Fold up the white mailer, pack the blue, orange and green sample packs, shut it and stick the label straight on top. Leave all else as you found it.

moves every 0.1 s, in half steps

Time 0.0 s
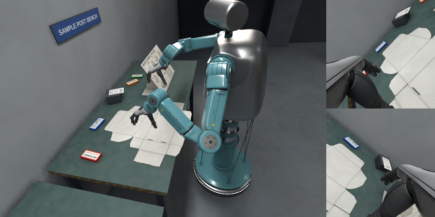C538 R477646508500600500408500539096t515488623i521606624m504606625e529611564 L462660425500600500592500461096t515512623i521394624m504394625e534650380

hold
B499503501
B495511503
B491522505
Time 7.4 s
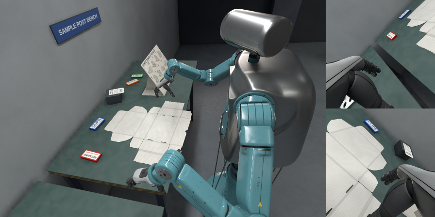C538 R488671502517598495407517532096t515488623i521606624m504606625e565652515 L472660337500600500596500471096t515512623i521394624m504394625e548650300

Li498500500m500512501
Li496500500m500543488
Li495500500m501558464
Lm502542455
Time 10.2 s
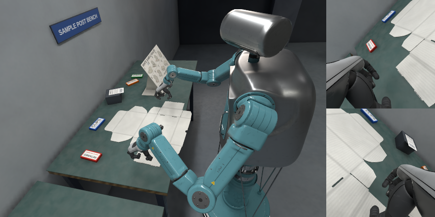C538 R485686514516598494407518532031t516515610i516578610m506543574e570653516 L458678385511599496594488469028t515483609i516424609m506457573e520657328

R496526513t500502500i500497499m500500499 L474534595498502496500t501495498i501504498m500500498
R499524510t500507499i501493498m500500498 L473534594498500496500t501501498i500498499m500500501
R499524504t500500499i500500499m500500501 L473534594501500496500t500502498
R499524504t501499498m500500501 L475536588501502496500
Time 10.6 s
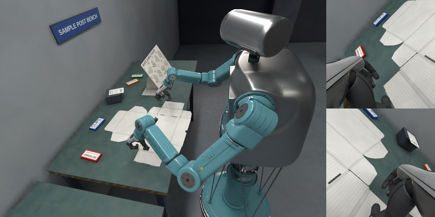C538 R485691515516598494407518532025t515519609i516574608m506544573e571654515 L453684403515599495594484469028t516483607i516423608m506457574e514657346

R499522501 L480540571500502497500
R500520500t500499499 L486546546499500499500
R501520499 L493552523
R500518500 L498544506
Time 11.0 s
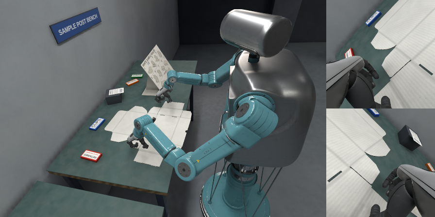C538 R485696515516598494407517532029t516516607i516577608m506544574e571655514 L450695414517598493593482468029t516484607i516422608m506457574e512657356

R500510500 L501524499
L501508499
hold
hold
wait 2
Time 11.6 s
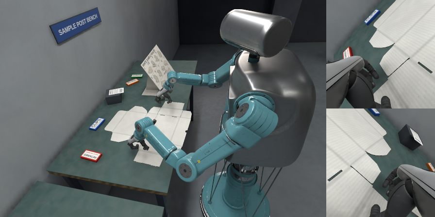C538 R485696515516598494407517532029t516516607i516577608m506544574e571656514 L450697414516598494593482468029t516484607i516422608m506457574e513658356

R500504500 L500504500
R500508500 L500508500
R499512499 L499510501
R497512500 L497510500
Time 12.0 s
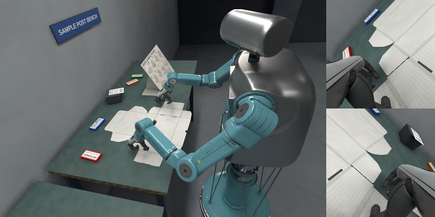C538 R485698515516598494407517532029t516516607i516577608m506544574e572656514 L450698414516598494593482468029t516484607i516422608m506457574e514658356

R497510500 L499512499
R497510500 L499512499
R499510499 L500510500
R499512499 L500510500
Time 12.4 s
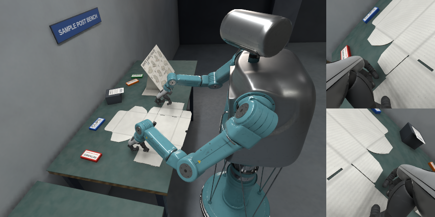C538 R484700515516598494407517532029t516516607i516577608m506544574e571656513 L450700414516598494593482468029t516484607i516422608m506457574e514658356

R499512499 L500512500
R499512499 L499512499
R499510501 L499512499
R499510501 L500510500
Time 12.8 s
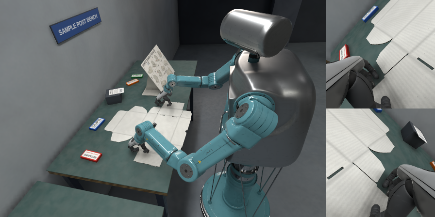C538 R484702515516599494407517532029t516516607i516577607m506544574e571657512 L450702413516599494593483468029t516484607i516423607m506457574e514659356

R500500500i500501500 L500500500
hold
hold
hold
Li499498501
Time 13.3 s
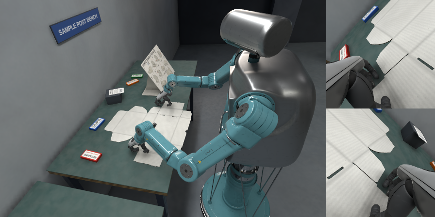C538 R484702515516599494407517532029t516516607i516578607m506544574e571657512 L450702413516598494593483468029t516484607i516423607m506457574e514659356

Ri500501501
hold
R503500497 L507502504501498499500
R506500487501498499500 L515502508
R509502484 L518502510
R507502483 L517502507
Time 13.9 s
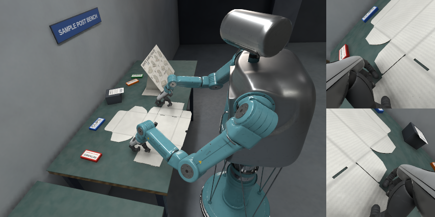C538 R485702514517598495407517531030t516516607i516578608m506544574e572657512 L451702414517598495594483469030t516484607i516421608m506457574e515660356

R509502481 L520502496
R511502472499498499500i499500500 L521504479500498500500
R516502461500496500500 L527504460500496500500i500501500
R520502451500494500500i500499500 L534504447499496499500
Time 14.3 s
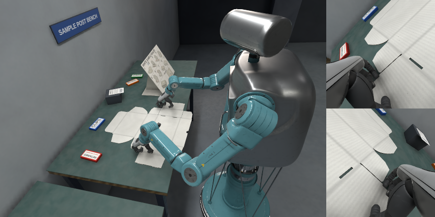C538 R487702508516599495406517530030t516516607i516579608m506544574e574659511 L456702411516599495594483470030t516484607i516421608m506457574e519662352

R524502443 L539502438499494499500
R523504441499494499500 L540502437499494499500i500501500
R523504441499494499500 L542502435499494499500i500501500
R525504442500494497500i500499500 L542502438i500501500
